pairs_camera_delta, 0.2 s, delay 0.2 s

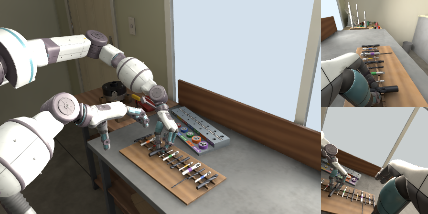R -119 86 996, 31 68 66, 81 -56 19, 119, tips 21 -14 152, 30 130 154, 6 130 154. L 4 184 1350, -27 96 4, -75 -24 62, 0, tips 22 -43 152, 24 -73 155, 9 -54 83. Base. Camera 790, -5 -90 -44

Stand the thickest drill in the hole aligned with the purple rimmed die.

R: position x=+0 y=+0 z=+0 thumb thumb_x=+0 thumb_y=+0 thumb_z=+0 index index_x=+0 index_y=+0 index_z=+0 middle middle_x=+0 middle_y=+0 middle_z=+0 | L: position x=+7 y=-33 z=-14 rotation rx=+2.1 ry=+3.2 rz=-0.9 grip=-1 thumb thumb_x=+2 thumb_y=-14 thumb_z=-4 index index_x=+2 index_y=+14 index_z=-5 middle middle_x=+0 middle_y=-1 middle_z=-4 | base forward=+0 left=+0 turn_left=+0.0
